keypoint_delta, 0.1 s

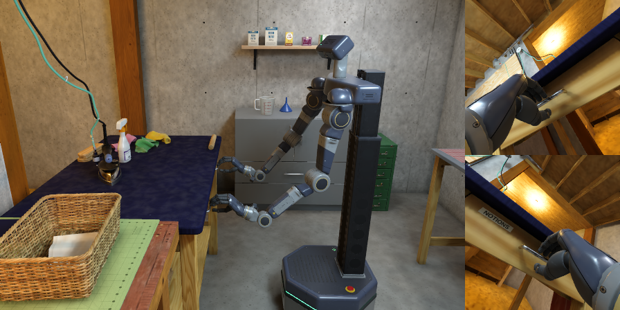R -70 743 1998, -97 25 3, -25 -97 1, 24, tips 15 27 124, 21 66 125, 4 66 125, -12 67 122, -28 69 109. L -87 743 1495, -97 26 3, 25 97 -2, 25, tips 15 -27 124, 21 -66 125, 4 -66 125, -13 -66 121, -28 -68 109. Base. Camera 1511, 0 32 95, 100 0 0

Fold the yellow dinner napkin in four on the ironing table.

R519495500505512499499497499t500495500i500505500m500505500r500504500l500505500 L520495499505511500499498501t500504500i500495500m500495500r500495500l500495500 B500500500
